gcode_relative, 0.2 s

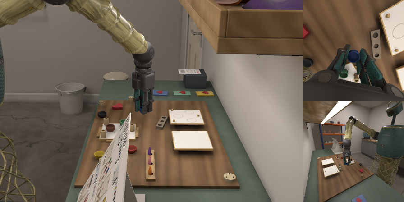R 771 -59 76, 1 0 -100, 69 -72 1, 29. Base. Camera 743 -1416 660, 4 92 -38, 100 -4 2

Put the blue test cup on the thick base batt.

G91 G1 X-20.4 Y-39.5 Z6.7 A0.4 B0.1 C3.8 S27.0
